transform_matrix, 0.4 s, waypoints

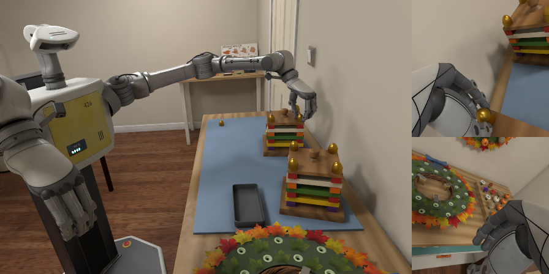R 544 -340 261, 0 0 -100, 98 -17 0, 30, tips 15 28 134, 25 73 135, 7 74 135, -11 74 132. L 774 478 170, 1 0 -100, -93 38 -1, 16, tips 16 -34 134, 26 -68 136, 6 -65 135, -11 -61 131. Base. Camera 928 -536 558, -46 79 -42, 88 47 -8
right matrix: 0.174 0.985 0.001 0.544 0.985 -0.174 -0.004 -0.340 -0.004 0.002 -1.000 0.261; gripper: 0.030; thumb: 0.015 0.028 0.134; index: 0.025 0.073 0.135; middle: 0.007 0.074 0.135; ring: -0.011 0.074 0.132
left matrix: -0.376 -0.926 0.009 0.774 -0.926 0.376 -0.001 0.478 -0.002 -0.009 -1.000 0.170; gripper: 0.016; thumb: 0.016 -0.034 0.134; index: 0.026 -0.068 0.136; middle: 0.006 -0.065 0.135; ring: -0.011 -0.061 0.131
base: 0.000 0.000 0.000

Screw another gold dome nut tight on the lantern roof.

right matrix: 0.174 0.985 0.001 0.544 0.985 -0.174 -0.003 -0.341 -0.003 0.001 -1.000 0.260
left matrix: -0.500 -0.866 0.004 0.773 -0.866 0.500 -0.003 0.475 0.001 -0.005 -1.000 0.169; gripper: 0.001; thumb: 0.015 -0.065 0.122; index: 0.022 -0.044 0.127; middle: 0.007 -0.057 0.132; ring: -0.011 -0.059 0.131
